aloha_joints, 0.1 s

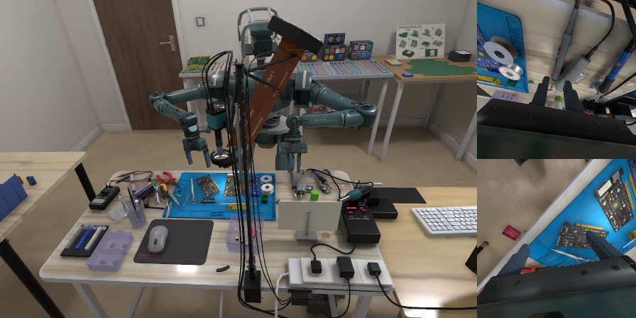R joints 79 63 -83 120 82 -78 79, 419 -226 70, 15 15 -98, 36 91 20, 110. L joints 78 57 -90 138 48 -89 93, 402 207 68, 49 9 -87, -20 98 0, 29. Torso joints 268. Base. Camera 1395 255 771, -81 -24 -54, -25 97 -6
[1.360, 1.003, -1.575, 2.400, 0.835, -1.546, 1.616, 0.26, 1.378, 1.103, -1.448, 2.097, 1.426, -1.358, 1.373, 1.00, 0.268, 0.000, 0.000, 0.000]

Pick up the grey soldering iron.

[1.338, 1.002, -1.589, 2.408, 0.803, -1.543, 1.632, 0.23, 1.378, 1.103, -1.448, 2.097, 1.426, -1.358, 1.373, 1.00, 0.268, 0.000, 0.000, 0.000]
